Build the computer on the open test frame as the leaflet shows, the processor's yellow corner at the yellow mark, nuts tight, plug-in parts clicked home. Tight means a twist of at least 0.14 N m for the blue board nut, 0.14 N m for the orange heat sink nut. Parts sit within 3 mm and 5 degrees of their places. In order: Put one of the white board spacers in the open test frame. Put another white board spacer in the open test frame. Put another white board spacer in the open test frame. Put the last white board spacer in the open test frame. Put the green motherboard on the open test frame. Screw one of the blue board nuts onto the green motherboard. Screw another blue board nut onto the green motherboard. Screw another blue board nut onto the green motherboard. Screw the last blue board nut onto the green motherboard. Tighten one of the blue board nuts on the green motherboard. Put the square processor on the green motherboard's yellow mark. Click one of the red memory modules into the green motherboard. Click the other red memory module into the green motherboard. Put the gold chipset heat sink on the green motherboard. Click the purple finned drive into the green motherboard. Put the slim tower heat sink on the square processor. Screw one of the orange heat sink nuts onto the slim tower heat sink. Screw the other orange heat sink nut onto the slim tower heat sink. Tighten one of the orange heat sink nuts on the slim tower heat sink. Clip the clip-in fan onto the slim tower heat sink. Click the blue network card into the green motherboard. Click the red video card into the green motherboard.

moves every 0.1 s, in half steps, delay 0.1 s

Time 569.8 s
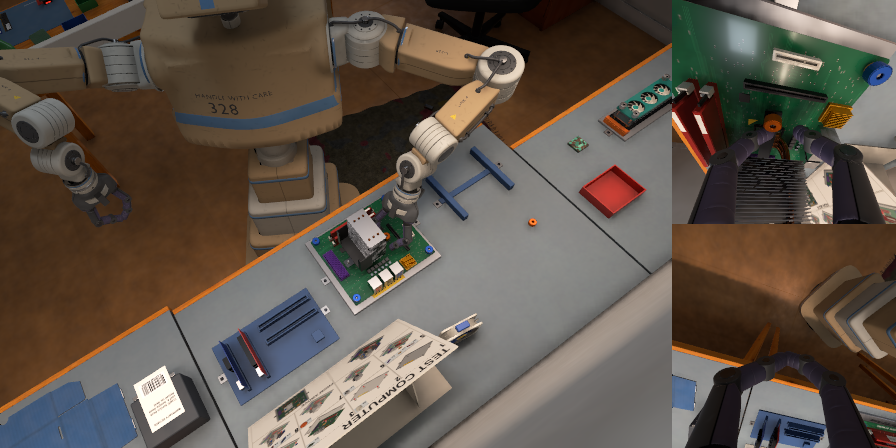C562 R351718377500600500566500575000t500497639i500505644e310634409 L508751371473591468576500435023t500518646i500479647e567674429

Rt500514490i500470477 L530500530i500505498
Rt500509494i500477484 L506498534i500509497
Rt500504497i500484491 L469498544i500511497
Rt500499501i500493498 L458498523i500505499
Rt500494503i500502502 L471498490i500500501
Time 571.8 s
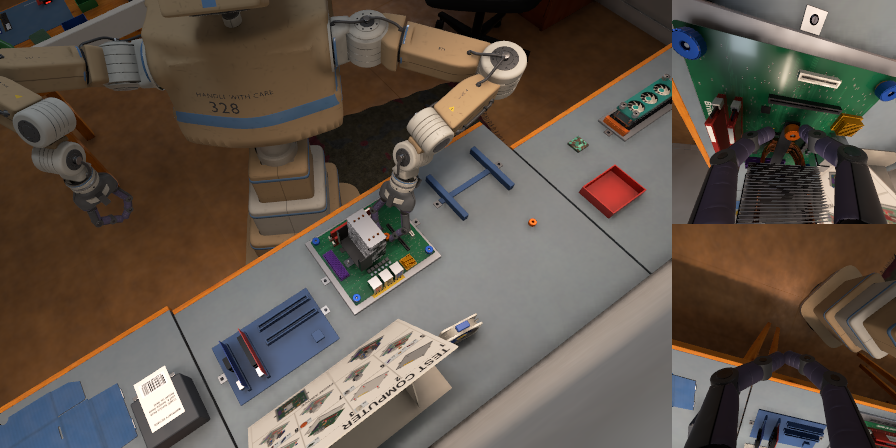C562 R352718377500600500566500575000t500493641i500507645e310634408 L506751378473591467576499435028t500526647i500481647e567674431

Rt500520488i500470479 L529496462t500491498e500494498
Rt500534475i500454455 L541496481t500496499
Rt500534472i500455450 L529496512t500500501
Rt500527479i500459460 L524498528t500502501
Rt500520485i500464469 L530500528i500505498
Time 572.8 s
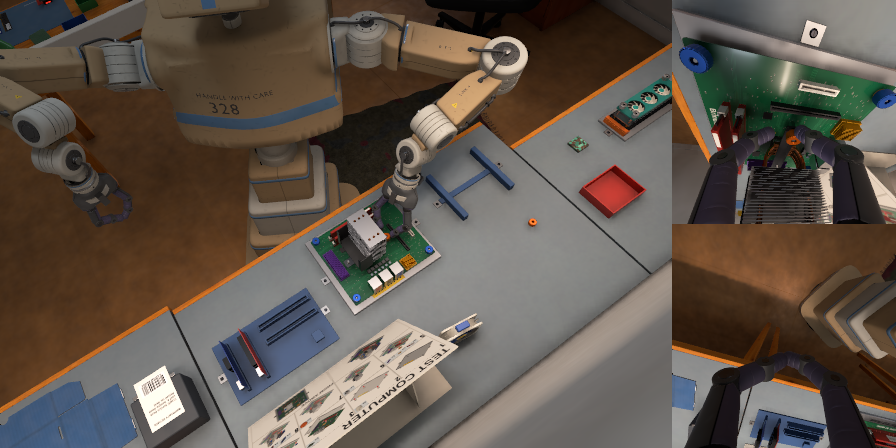C562 R352718377500600500566500575000t500496639i500505644e310634409 L508751381473591468576499435023t500521647i500482646e568674434

Rt500494503i500503503 L464496474t500496499
Rt500496502i500503502 L488496469t500492498i500499500
Rt500512495i500482490 L529496462t500491498
Rt500529482i500460466 L541496481t500496499
Rt500537470i500453446 L529498512t500501500
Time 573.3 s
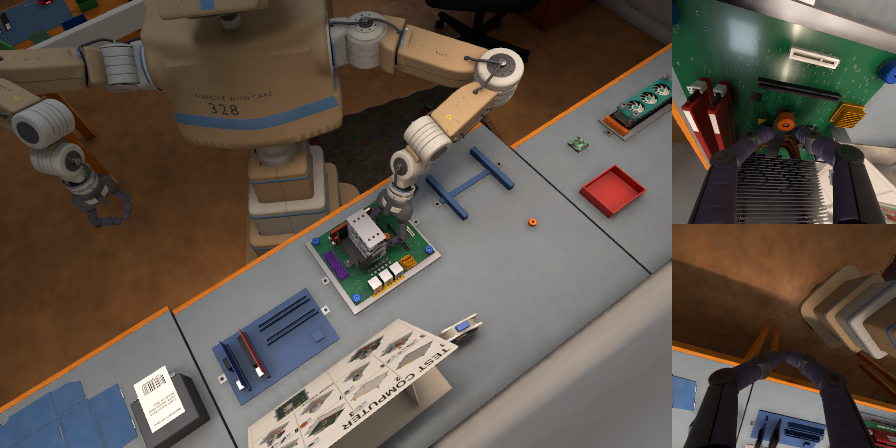C562 R351718377500600500566500575000t500492641i500505645e310634409 L506751372473591468576499435021t500519646i500481647e566674428

Rt500531475i500457454 L526498528
Rt500524482i500461464 L532500530
Rt500516488i500466472 L508498535i500509498
Rt500511492i500473480 L469498544i500510497
Rt500506496i500480488 L456498525i500505499
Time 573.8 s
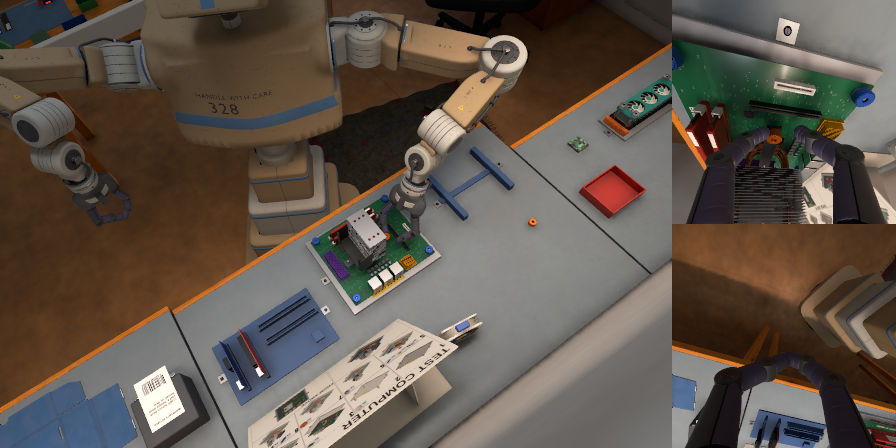C562 R352718377500600500566500575000t500498638i500506644e310634409 L512751377473591467576499435026t500520646i500478647e569674436

Rt500501499i500489494 L468498492i500501500
Rt500496502i500498500 L474496476i500498501
Rt500494504i500504503 L464496472
Rt500495503 L483494461t500495499
Rt500501500i500497499 L525496458t500491499
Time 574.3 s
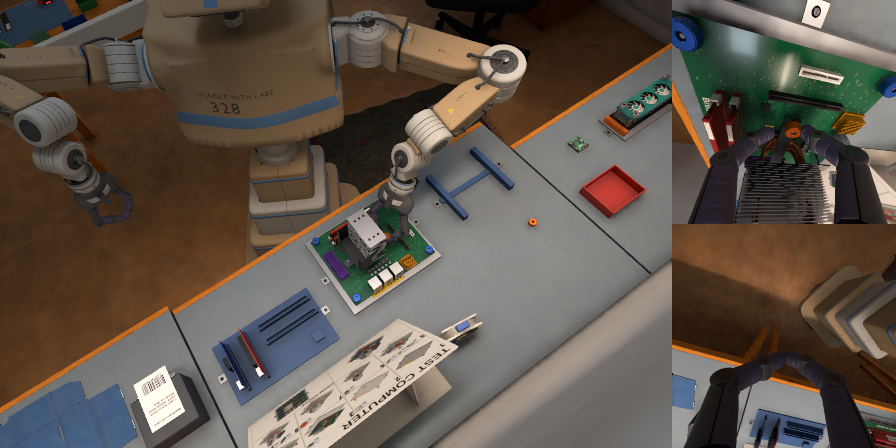C562 R352718377500600500566500575000t500492641i500507645e310634409 L505751377473591467576499435029t500527647i500481647e566675428

Rt500520488i500470478 L536496468t500497500e505490508
Rt500534475i500454454 L521498489
Rt500534472i500455449 L506496498t500501500
Rt500527479i500460460 Li500502499
Rt500520486i500464469 Lt500501500i500503499
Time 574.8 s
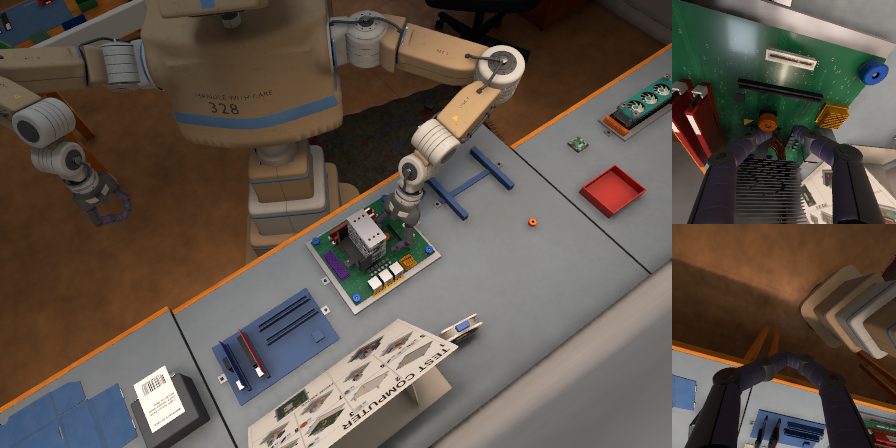C562 R352718377500600500566500575000t500498638i500505644e310634409 L509751370473591468576500435024t500519646i500478647e566674428

Rt500514491i500470477 L503498512
Rt500508495i500477485 L508498527i500504499
Rt500503498i500484491 L520498533
Rt500499501i500493497 L532498530i500507498
Rt500494503i500502502 L514498533i500511497
